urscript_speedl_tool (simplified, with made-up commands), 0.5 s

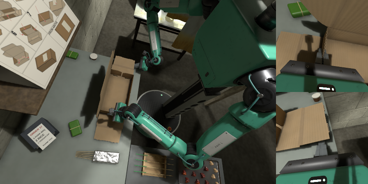R 160 854 627, -73 67 10, 13 0 99, 0. L 8 826 225, -56 81 16, 14 -9 99, 3. Base. Camera 876, 20 88 42, 97 -23 0

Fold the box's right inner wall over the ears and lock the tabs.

right: speedl(in_tool([0.124, -0.054, -0.066, 0.00, 0.00, 0.00]), a=5)
right: rq_move(255)
left: speedl(in_tool([-0.018, 0.001, 0.022, 0.09, 0.01, 0.05]), a=5)
left: rq_move(255)
set_base([0.000, 0.000, 0.000])
